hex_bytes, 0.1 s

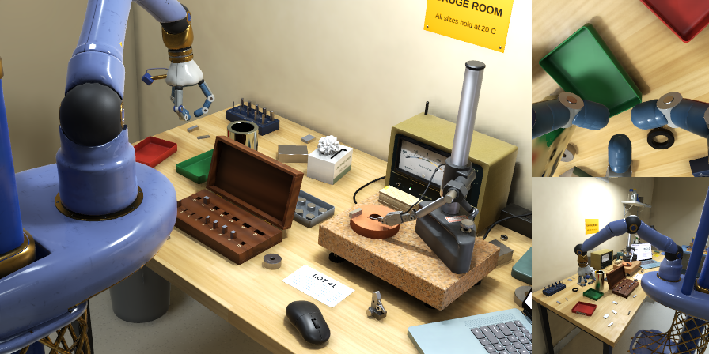R -164 818 1775, 14 99 -10, 32 5 95, 19, tips 0 -18 133, 15 9 133, -15 9 132. Base. Camera 942, 2 48 87, 100 -3 0

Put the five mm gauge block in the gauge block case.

8688ED8447D088A77DDCE800800800800800800800800800800800800
